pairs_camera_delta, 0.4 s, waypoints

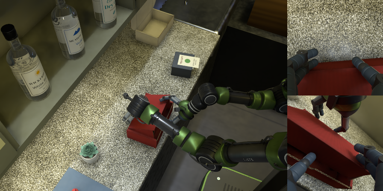R 95 67 1376, -80 1 60, -1 -100 -1, 77, tips 0 -47 145, 12 45 147, -12 49 147. L -59 90 1416, -34 41 85, 54 -65 53, 67, tips 0 43 146, 12 -41 146, -12 -41 147. Base. Camera 1287, 0 -58 -82

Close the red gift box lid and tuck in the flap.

R: position x=+6 y=+4 z=+4 rotation rx=-4.2 ry=+3.3 rz=-6.0 grip=-59 thumb thumb_x=+0 thumb_y=+32 thumb_z=-6 index index_x=+0 index_y=-23 index_z=-2 middle middle_x=+0 middle_y=-26 middle_z=-3 | L: position x=+0 y=+0 z=+1 rotation rx=-0.1 ry=+0.0 rz=+0.2 grip=-1 thumb thumb_x=+0 thumb_y=-1 thumb_z=-1 index index_x=+0 index_y=+0 index_z=+0 middle middle_x=+0 middle_y=+0 middle_z=+0 | base forward=+0 left=+0 turn_left=+0.0
